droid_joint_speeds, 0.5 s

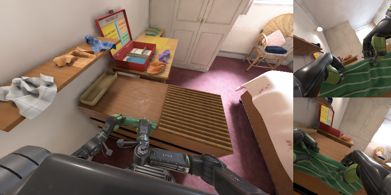R joints 26 7 -90 104 -40 -86 99, 352 113 717, 46 26 -85, 89 -8 46, 7, tips 16 40 121, 21 62 124, 4 62 124, -13 62 122, -28 64 109. L joints -34 38 -11 109 29 26 7, 360 225 729, 74 -39 -55, -57 6 -82, 0, tips 16 -39 124, 20 -55 124, 5 -49 125, -13 -50 122, -28 -52 109. Torso joints 345. Base. Head 12 50. Camera 95 18 1309, 63 13 -77, 21 -98 0

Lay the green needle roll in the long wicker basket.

[0.00, 0.00, 0.00, 0.00, 0.00, 0.00, 0.00, 1.00, -0.001, 0.004, -0.002, -0.001, -0.004, -0.003, 0.001, -0.004, -0.001, 0.000, -0.006, 0.000, 0.000, 0.000, 0.000, 0.00, 0.00, 0.00, 0.00, 0.00, 0.00, 0.00, 1.00, 0.000, 0.000, 0.000, 0.000, 0.000, 0.000, 0.000, 0.000, 0.000, 0.000, 0.000, 0.000, 0.000, 0.000, 0.000, 0.000, 0.000, 0.000, 0.000, 0.00, 0.00]
